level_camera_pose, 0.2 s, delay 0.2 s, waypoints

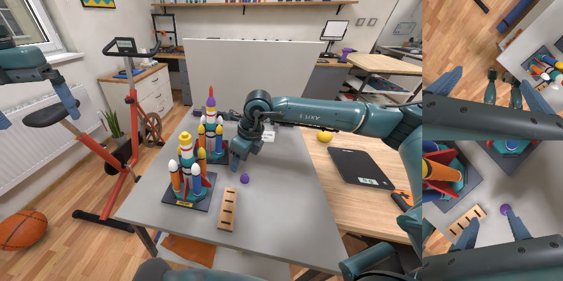R 91 377 366, -10 99 6, 62 1 79, 54. L -346 162 284, 0 100 0, 95 0 30, 110. Base. Camera 486, 0 62 79, 100 0 0
R523594341490599506562501579054 L414541321500600500595500530110 B500500500

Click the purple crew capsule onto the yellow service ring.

R530604344499600499556501583054
